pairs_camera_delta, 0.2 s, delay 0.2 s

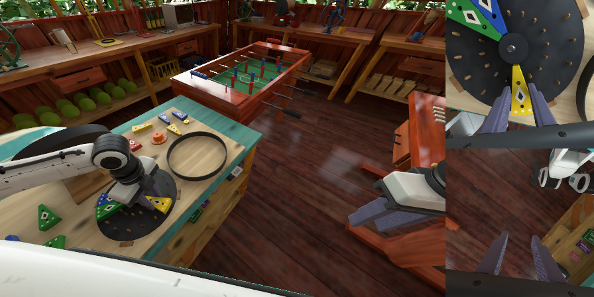R 334 169 339, 0 66 75, -99 -12 11, 46. L -236 179 511, 0 67 75, 28 -72 64, 34. Base. Head 9 49. Camera 556, 0 -66 -75

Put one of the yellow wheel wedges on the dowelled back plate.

L: position x=+0 y=+5 z=+6 rotation rx=+0.1 ry=+0.1 rz=+0.0 grip=+11 | base forward=+0 left=+0 turn_left=+0.0
